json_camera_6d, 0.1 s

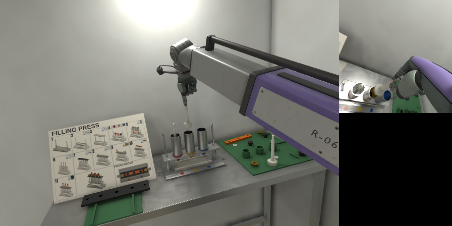R 67 -46 783, 14 95 29, 10 -31 95, 0, tips 15 41 122, 17 62 122, 7 32 71, -8 29 64, -17 31 57. Base. Camera 1366, -14 -95 -29
{"arm": {"position": [0.067, -0.046, 0.783], "rotation": [-0.985, 0.106, 0.135, 0.097, -0.306, 0.947], "gripper": 0.000, "thumb": [0.015, 0.041, 0.122], "index": [0.017, 0.062, 0.122], "middle": [0.007, 0.032, 0.071], "ring": [-0.008, 0.029, 0.064], "little": [-0.017, 0.031, 0.057]}, "base": [0.000, 0.000, 0.000]}

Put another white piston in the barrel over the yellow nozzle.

{"arm": {"position": [0.066, -0.030, 0.787], "rotation": [-0.986, 0.103, 0.132, 0.096, -0.303, 0.948], "gripper": 0.000, "thumb": [0.017, 0.058, 0.114], "index": [0.019, 0.045, 0.117], "middle": [0.007, 0.032, 0.070], "ring": [-0.008, 0.029, 0.063], "little": [-0.016, 0.031, 0.058]}, "base": [0.000, 0.000, 0.000]}
